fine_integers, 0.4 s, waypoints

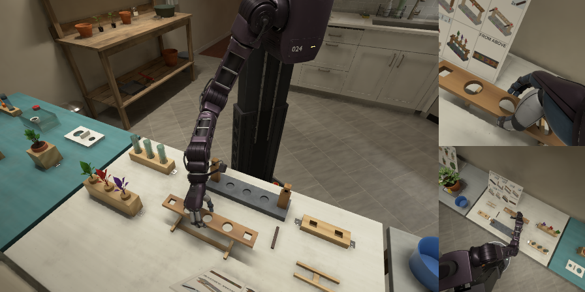R 396 -444 93, 26 26 -93, 69 -72 0, 44, tips 13 11 104, 20 67 105, 6 67 105, -8 35 48, -18 35 43. Base. Camera 774 -529 724, -71 24 -66, 33 95 0
39602,-44428,9319,-27401,-11074,-5217,4355,1284,1086,10436,1958,6697,10521,567,6706,10529,-819,3499,4757,-1842,3494,4289,0,0,0

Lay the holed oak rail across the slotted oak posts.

36653,-36732,14755,-27374,-11078,-5227,2858,1342,2303,10313,1985,6066,10442,511,6122,10370,-824,3516,4741,-1792,3411,4355,19,29,9
